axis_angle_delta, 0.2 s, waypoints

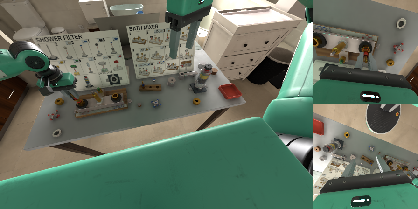R 402 -162 351, -1 0 -100, -49 87 0, 65. L 509 299 121, 1 3 -100, 0 100 3, 15. Base. Camera 122 -16 526, 52 -13 -85, -24 -97 0

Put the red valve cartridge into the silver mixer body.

right position: 0.0 0.1 0.0; rotation: 0.13 0.05 -0.99 0.2
left position: -0.1 0.1 -1.0; rotation: -0.56 -0.09 0.83 0.1; gripper: 0.0
base: 0.0 0.0 0.0
